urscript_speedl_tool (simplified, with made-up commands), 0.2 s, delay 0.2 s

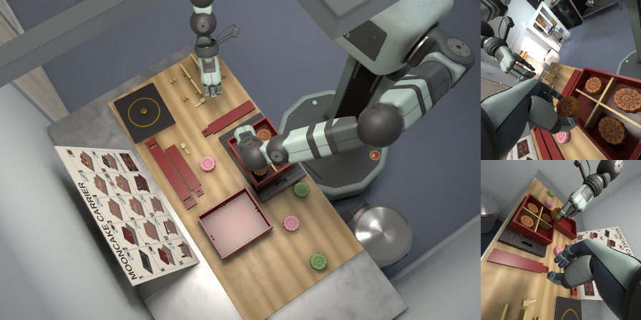R -104 1176 634, 0 100 0, 10 0 -100, 18, tips 13 24 104, 18 55 105, 4 55 105, -10 56 102. L -10 1200 461, -1 100 0, 30 0 -95, 25, tips 12 -13 104, 13 -64 105, 5 -37 56, -8 -35 49. Base. Camera 1351, -3 94 33, 100 3 0

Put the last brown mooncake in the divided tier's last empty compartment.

right: speedl(in_tool([0.000, 0.000, 0.000, 0.00, 0.00, 0.00]), a=5)
right: rq_move(197)
right: set_thumb([0.000, 0.000, 0.000])
right: set_index([0.000, 0.000, 0.000])
right: set_middle([0.000, 0.000, 0.000])
right: set_ring([0.000, 0.000, 0.000])
left: speedl(in_tool([-0.006, -0.036, 0.095, -0.01, 0.01, 0.52]), a=5)
left: rq_move(223)
left: set_thumb([0.000, 0.000, 0.000])
left: set_index([0.000, 0.000, 0.000])
left: set_middle([0.000, 0.000, 0.000])
left: set_ring([0.000, 0.000, 0.000])
set_base([0.000, 0.000, 0.00])
